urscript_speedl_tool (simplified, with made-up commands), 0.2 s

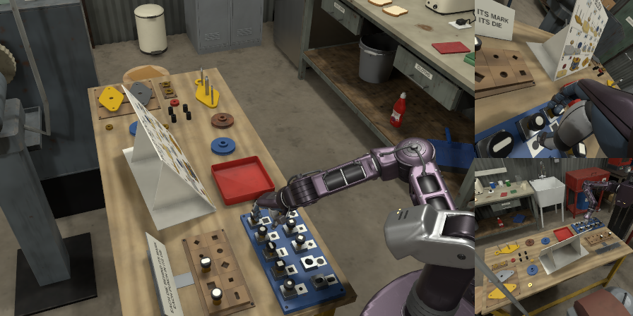R 83 925 817, -2 100 1, -74 -2 67, 37, tips 13 14 104, 20 64 106, 6 64 105, -8 33 55, -18 33 49. Base. Camera 1843, 0 65 76, 100 -1 0

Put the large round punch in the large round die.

speedl(in_tool([0.238, -0.034, -0.005, 0.07, -0.01, -0.32]), a=5)
rq_move(135)
set_thumb([0.000, 0.000, 0.000])
set_index([0.000, 0.000, 0.000])
set_middle([0.000, 0.000, 0.000])
set_ring([0.000, 0.000, 0.000])
set_little([0.002, 0.000, 0.007])
set_base([0.000, 0.000, 0.00])
